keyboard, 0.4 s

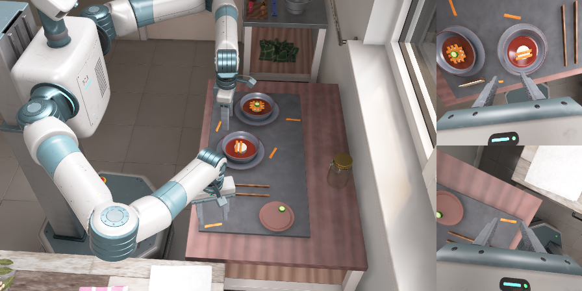R -30 1187 776, 0 100 0, -98 0 -20, 64. L 19 1142 1159, 1 100 0, -19 0 -98, 63. Base. Camera 1255, -1 74 67, 100 1 0

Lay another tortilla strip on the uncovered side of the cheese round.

R> w1 L> a17 f33 w46 e4
